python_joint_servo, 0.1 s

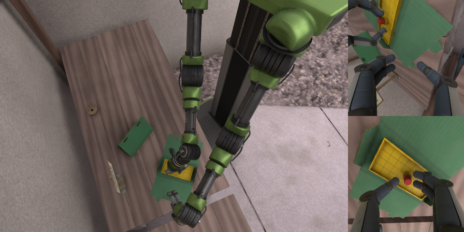R joints -52 37 39 -40 -61 -103, 506 230 885, 0 0 -100, -99 17 0, 28, tips 0 -23 145, 12 23 147, -12 22 147. L joints 24 30 55 10 -76 -131, 613 346 921, -1 -69 -72, 33 68 -66, 45, tips 0 32 145, 12 -30 147, -12 -30 146. Torso joints 763. Base. Camera 639 476 2194, -20 -35 -91, -82 57 -3
right.servo_j([-0.916, 0.652, 0.672, -0.702, -1.069, -1.790])
right.gripper.move(0.028)
right.move_thumb(0.000, -0.023, 0.145)
right.move_index(0.012, 0.023, 0.147)
right.move_middle(-0.012, 0.022, 0.147)
left.servo_j([0.423, 0.526, 0.954, 0.176, -1.333, -2.284])
left.gripper.move(0.045)
left.move_thumb(0.000, 0.032, 0.145)
left.move_index(0.012, -0.030, 0.147)
left.move_middle(-0.012, -0.030, 0.146)
torso.move(0.763)
base.move(0.000, 0.000, 0.000)

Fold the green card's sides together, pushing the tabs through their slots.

right.servo_j([-0.916, 0.619, 0.787, -0.675, -1.135, -1.840])
right.gripper.move(0.026)
right.move_index(0.012, 0.021, 0.147)
right.move_middle(-0.012, 0.021, 0.147)
left.servo_j([0.424, 0.526, 0.953, 0.176, -1.332, -2.285])
left.move_index(0.012, -0.031, 0.147)
